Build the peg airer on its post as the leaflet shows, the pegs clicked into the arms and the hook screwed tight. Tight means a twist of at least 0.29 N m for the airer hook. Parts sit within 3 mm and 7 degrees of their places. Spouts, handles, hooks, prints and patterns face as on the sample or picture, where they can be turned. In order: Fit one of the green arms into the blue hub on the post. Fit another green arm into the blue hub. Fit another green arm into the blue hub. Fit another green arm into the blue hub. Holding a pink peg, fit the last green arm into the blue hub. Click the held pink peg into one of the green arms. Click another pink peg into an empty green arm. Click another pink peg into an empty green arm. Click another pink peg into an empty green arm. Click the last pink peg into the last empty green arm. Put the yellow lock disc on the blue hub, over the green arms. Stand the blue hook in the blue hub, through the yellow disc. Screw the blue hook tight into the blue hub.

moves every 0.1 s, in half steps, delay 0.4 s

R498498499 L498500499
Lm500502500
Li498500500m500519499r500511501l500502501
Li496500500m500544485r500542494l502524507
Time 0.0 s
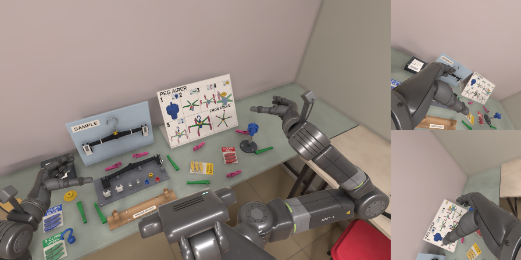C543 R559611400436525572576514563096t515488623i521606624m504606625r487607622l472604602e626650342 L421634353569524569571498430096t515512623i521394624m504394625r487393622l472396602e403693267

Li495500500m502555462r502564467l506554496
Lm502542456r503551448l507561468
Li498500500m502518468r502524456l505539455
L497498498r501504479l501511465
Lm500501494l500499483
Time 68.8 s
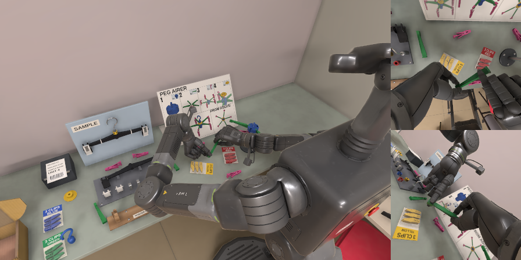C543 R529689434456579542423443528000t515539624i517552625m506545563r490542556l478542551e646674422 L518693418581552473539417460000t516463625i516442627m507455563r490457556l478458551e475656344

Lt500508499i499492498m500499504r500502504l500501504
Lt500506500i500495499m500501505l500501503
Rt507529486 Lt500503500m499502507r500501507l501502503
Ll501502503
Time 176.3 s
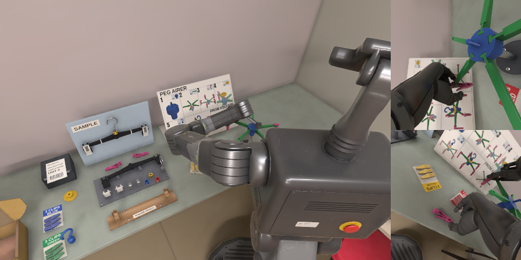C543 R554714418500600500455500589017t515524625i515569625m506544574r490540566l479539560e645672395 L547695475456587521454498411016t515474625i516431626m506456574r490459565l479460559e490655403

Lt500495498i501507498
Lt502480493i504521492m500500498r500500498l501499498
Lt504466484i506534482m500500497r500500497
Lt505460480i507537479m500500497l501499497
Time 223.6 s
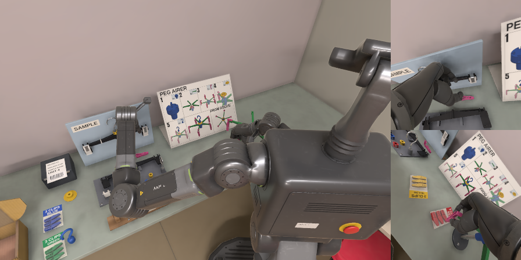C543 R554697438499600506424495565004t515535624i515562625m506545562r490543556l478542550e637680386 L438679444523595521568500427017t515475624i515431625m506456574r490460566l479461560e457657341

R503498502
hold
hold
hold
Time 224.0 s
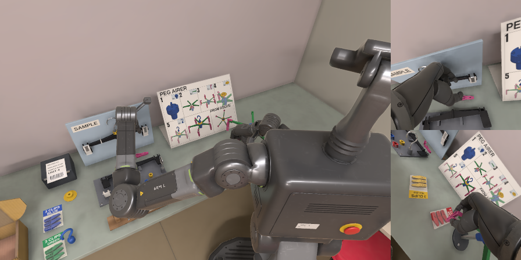C543 R554698438498600507424494565004t515535623i515562625m506545562r490543556l478542550e637680386 L438679443523595521568500427017t515475624i515431625m506456574r490460566l479461560e457657341

hold
hold
R504504500498500499500t503527488i505471487 L509504489504502500500
R504502500t501508498i502491498 L518514478510502503500
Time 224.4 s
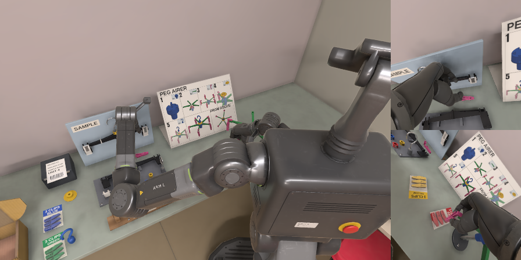C543 R553697438499600507424495565004t515535623i515562625m506545562r490543556l478542550e637680386 L438679444523595521568500427017t515475624i515431625m506456574r490460566l479461560e457657341

Rt500499500i500501500 L527540462516502505500
R503498499i499501500 L530564453520504505500
R503490499t500499499i499502499 L528584452519504504500
R503478499t499498500 L522592462516504505500
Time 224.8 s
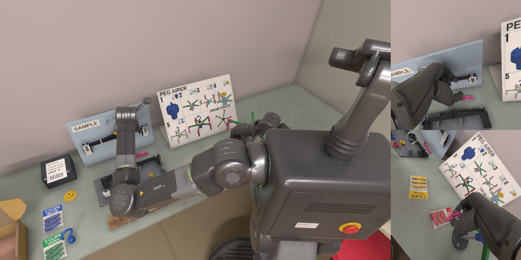C543 R554697438499600507424495565004t515535623i515562625m506545562r490543556l478542550e637680386 L438679444523595521568500427017t515475624i515431625m506456574r490460566l479461560e457658341

R501458498t499493500i499505500m500500502r500499502l500499501 L510596487
R501446498t500491501i500507500m500499506r500498504l500499503 L496596511502502501500
R500456500t500493500i500505500m500500507r500497505l501498506 L478576543490500497500
Ri500501500m500500506r500499506l501499504 L467552564480498495500
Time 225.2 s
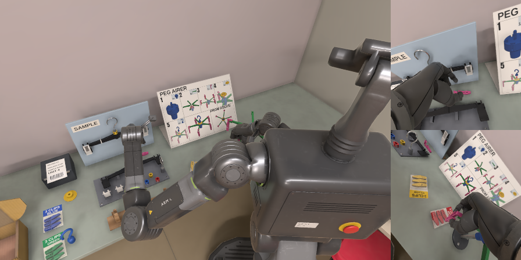C543 R554697438499600506424496565008t516532624i516565626m506545562r490543556l478542550e637680386 L443691435521592532566511426017t515475624i515431625m506456574r490460566l479461560e468669328

Rt500499500m500500506 L471530557477496496500
Rm500500502r500501503l500500502 L483520537479496497500
Rm500500502r500500502 L496510514487498499500
Rm500500502r500500502
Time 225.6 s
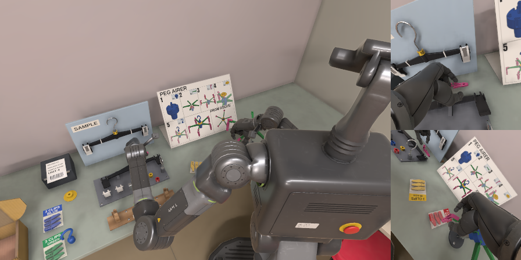C543 R554688437499600506424495565019t515524624i515571625m506544568r490541559l478540554e635678389 L443709436521592534565513425017t515475624i515431625m506456574r490460566l479461560e474675327

Rm500500502l500500502
Rr500499501 L503498499500500500500
Rm500500501r500499501l501500501
Rl501500501 L502498501
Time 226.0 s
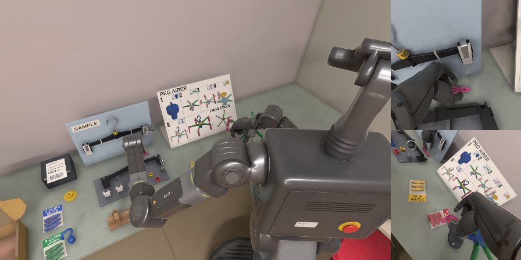C543 R554688438499600506424496565020t515523624i515571626m507544572r490541564l478540557e635678389 L439714444523595521567501426017t515475624i515431625m506456574r490460566l479461560e469672341

hold
R503498499l500499501
hold
L503496499
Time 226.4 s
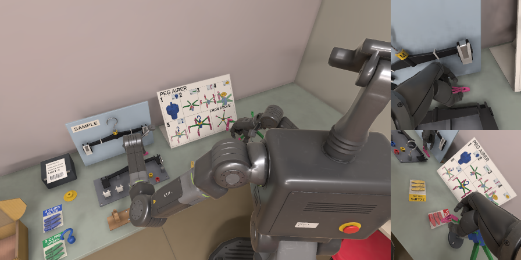C543 R554688438499600506424496565020t515523624i515571626m507544574r490540566l478540559e635678389 L439714444523595521567500426017t515475624i515431625m506456574r490460566l479461560e469672341

hold
hold
L502498501
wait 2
L504506500
L504514500
L505520503
L505520503
L505520503
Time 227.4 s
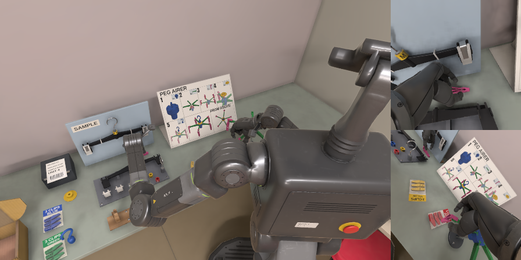C543 R554688438499600506424496565020t515523624i515571626m507544574r490540566l478539560e635678389 L439714444523595521567500426017t515475624i515431625m506456574r490460566l479461560e469672341

L506522501
L505520503
L505518503
L503510502
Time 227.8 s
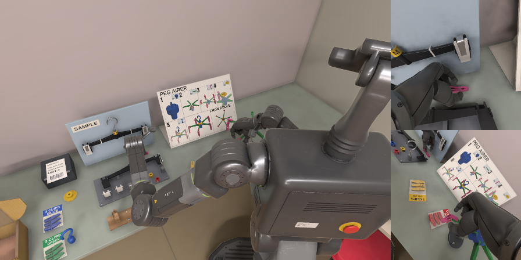C543 R554688438499600506424496565020t515523624i515571626m507544574r490540566l478539560e635678389 L439718445523595521567500426017t515475624i515431625m506456574r490460566l479461560e470673342

L502504501
hold
Lt500496500i500504500
hold
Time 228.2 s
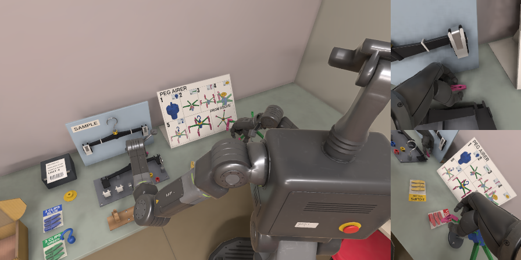C543 R554688438499600506424496565020t515523624i515571626m507544574r490540566l478539560e635678389 L440722445523595521567500426017t515475624i515431625m506456574r490460566l479461560e471674343

Li500504500
Lt500496500i500504500
Lt500496500i500504500
Li500504500
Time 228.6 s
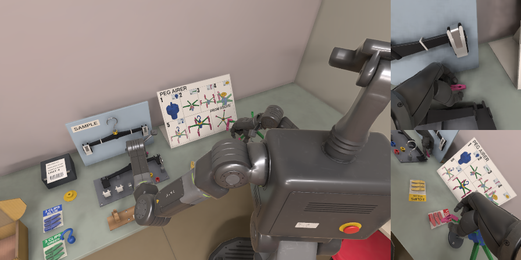C543 R554688437499600506424496565020t515523624i515571626m507544574r490540566l478539560e635678389 L440722446523595521567500426016t515475624i515433625m506456574r490460566l479461560e472674343

Lt499495500i500504500
Li500504500
Lt499495500i500505500
Lt500494500i501505500
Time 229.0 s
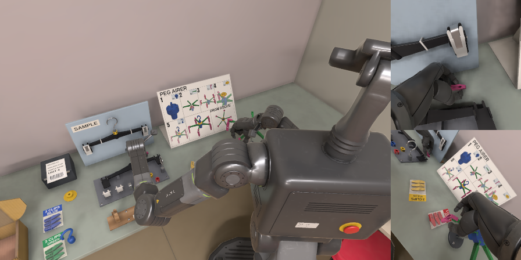C543 R554688437499600506424496565020t515523624i515571626m507544574r490540566l478539560e635678389 L440722446523595521567500426011t516472624i515437625m506456574r490460566l479461560e472674343

Lt499497499i500501499
Lt500493498i501504498m500500499r500500499l500500499
Lt500489497i501509497m500500497r500500497l500500497
Lt501486496i502511497
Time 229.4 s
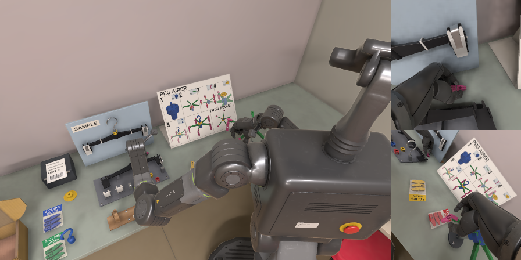C543 R554688437499600506424496565020t515523624i515571626m507544574r490540566l478539560e635678389 L440722446523595521567500426007t516471625i516442626m506456574r490460566l479461560e472674343

Lt500487496m500500497r500500497l501500497
Lt500487496i502511496m500500497r500500497l501499497
Lm500500497r500500497
L503498499m500500497r500500497l500500498
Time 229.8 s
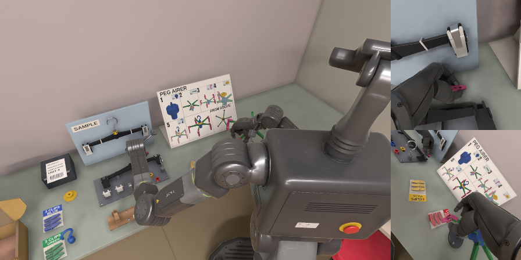C543 R554688438499600506424496565020t515523624i515571626m507544574r490540566l478539560e635678389 L440722446523595521567500426005t516469625i516443625m506456572r490460564l479461558e472674343

L503494499m500500497r500500497l500500498
L503488499
L500480500t500491498i501508498m500500497r500499498l500499498
L500472500t500494499i501505499
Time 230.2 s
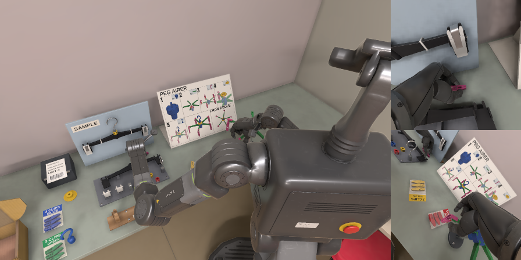C543 R554688438499600506424496565020t515523624i515571626m507544574r490540566l478539560e635678389 L440722446523595521567500426004t516469624i516443625m506456569r490460561l479460555e472674343

L501470498m500500499r499498500l500499500
L503472499i501506498m500500501
L503478499l500500501
L503486499498500499500
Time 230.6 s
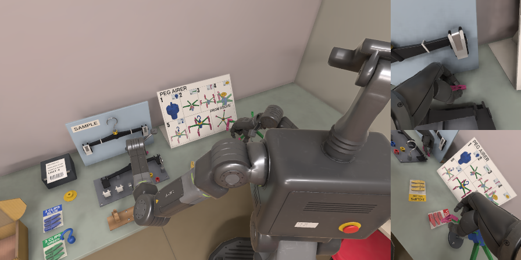C543 R554688438499600506424496565020t515523624i515571626m507544574r490540566l478539560e635678389 L440720446523595521567500426004t516468624i516442626m506456565r490460558l479460552e471674343

L503492499
L502494501
hold
hold
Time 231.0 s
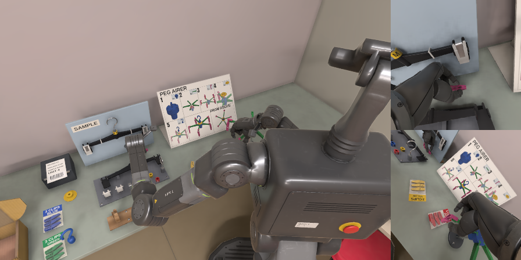C543 R554688438499600506424496565020t515523624i515571626m507544574r490540566l478539560e635678389 L440716446523595521567500426005t515469625i516442626m507456566r490458558l478459553e470673342

hold
R512480500502504501500 L511484497504494505500
R523462500502510504500 L525468493508486507500
R552452502503514506500e545486514 L556456486508478509500
R578458501505514507500e583478520 L585450485510474510500
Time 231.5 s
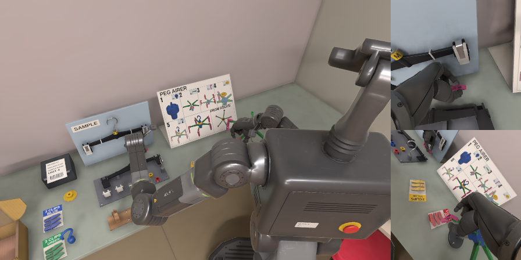C543 R554688438499600506424496565020t515523624i515571626m507544574r490540566l478539560e635678389 L440715446523595520567500426005t515469625i516442626m507456566r490458558l478459553e470673343

R597468503506514506500e603476514 L608454486509472512500t501493498i501507498r500500501
R600478503506514506500e595488492 L618462492505472512500t501491498i501508497r500499500
R600486503504512505500e582498474 L619474502501472510500t501490497i501509496m500500499r500499499l500500499
R600494503504512505500e580504461 L620486512498472508500t501489497i501510496m500500498r500499498l500499499
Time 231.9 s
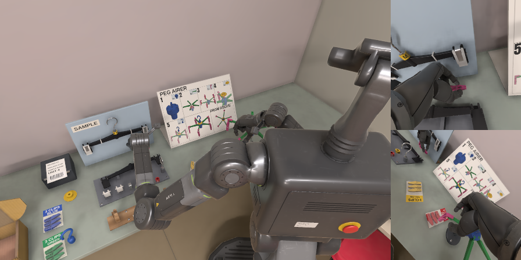C543 R558683438498600507428493569020t515523624i515571626m507544574r490540566l478539560e638677390 L444711445518595525573505431005t515469625i516442626m507456566r490458558l478459553e473676339

R602498504505512503500 L619498523495472509500t501488496i502511496r500499498l500499498
R599500504507514504500 L614506534492472509500i502512496m500499498
R582502502507514504500 L605518547488470509500r500500499
R560502500508514502500 L591530555484468507500r500500499e580504602
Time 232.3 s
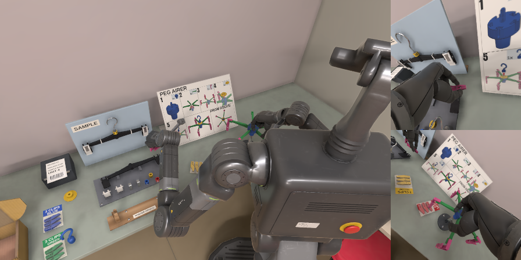C543 R577678439494599512435487575020t515523624i515571626m507544574r490540566l478539560e657674390 L465703443505595532583514447004t516468625i516443625m507456566r490458559l478459553e488686339

R531500499506508501500 L570542559478468506500e552486606
L549548556476470505500e539476604
R500500500 L526546543481476505500e533478579
L513542526487484502500
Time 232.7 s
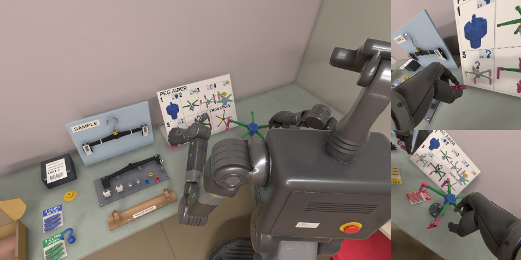C543 R595678440493598517443482580020t515523624i515571626m507544574r490540566l478539560e672675381 L487705450494596527592516463004t516468624i516443625m507455564r490457557l478458551e505692354

L505526512493492500500
L502510504t500492498i501508497m500500499
Lt500495499i501505499m500501501r500500501l501500501
Lm500501502r500501502l501501502
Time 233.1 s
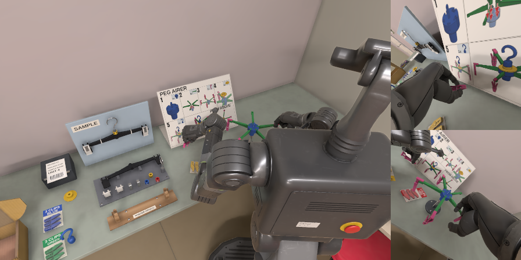C543 R599678440492598520446480581020t515523624i515571626m507544574r490540566l478539560e675675378 L497713460486598511597516480004t516468624i516443625m507455563r490457556l478458551e514689373

Lm500501503
Li501506498r500501502
hold
hold
